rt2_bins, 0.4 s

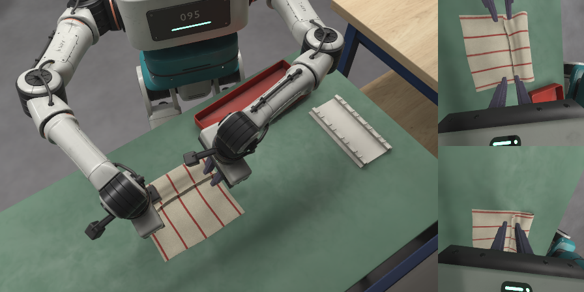R 535 -198 917, -29 3 -96, -92 -30 26, 22. L 484 -38 917, -21 -20 -96, -92 -30 26, 22. Camera 922 -88 1763, -52 9 -85, 24 97 -5

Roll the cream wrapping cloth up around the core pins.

0 176 144 130 141 90 127 211 175 143 130 141 90 127 211
